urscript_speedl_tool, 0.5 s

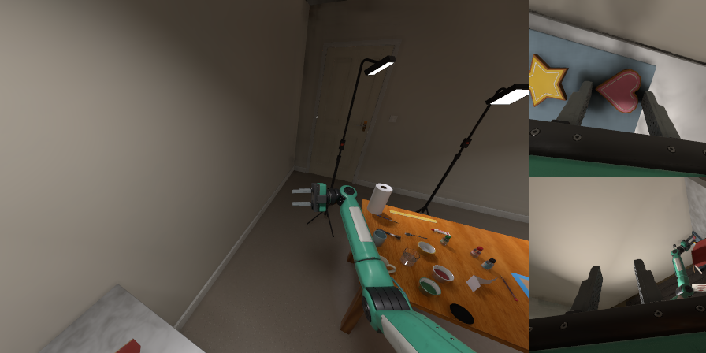R 124 449 567, -100 1 -4, 2 90 -43, 40. L -899 858 -76, -24 97 9, 35 0 94, 62. Base. Camera 1752, 0 52 85, 100 0 0

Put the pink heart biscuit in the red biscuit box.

speedl(in_tool([0.000, 0.000, 0.000, 0.00, 0.00, 0.00]), a=5) # right
rq_move(162) # right
speedl(in_tool([0.001, 0.001, 0.000, 0.00, 0.00, 0.00]), a=5) # left
rq_move(141) # left
set_base([0.000, 0.000, 0.000])
